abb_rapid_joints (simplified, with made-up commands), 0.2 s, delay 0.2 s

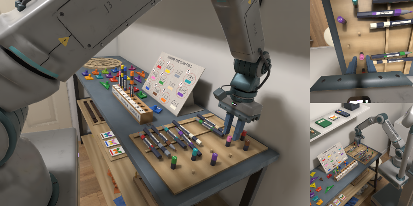R joints -2 45 14 90 -13 47 11, 619 115 57, 0 0 -100, -18 98 0, 26. Torso joints 518. Base. Camera 202 -280 391, 33 84 -43, 94 -33 7
MoveAbsJ [-2.2,44.8,13.8,89.7,-13.0,46.9,10.9], v10, fine, tool0;
g_MoveTo 25.7;
Set_torso [517.7];
Set_base [0.0,0.0,0.0];

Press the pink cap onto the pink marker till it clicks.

MoveAbsJ [-2.6,46.7,13.2,89.9,-13.4,44.7,11.2], v50, fine, tool0;
g_MoveTo 26.3;
Set_base [-0.1,0.1,0.0];
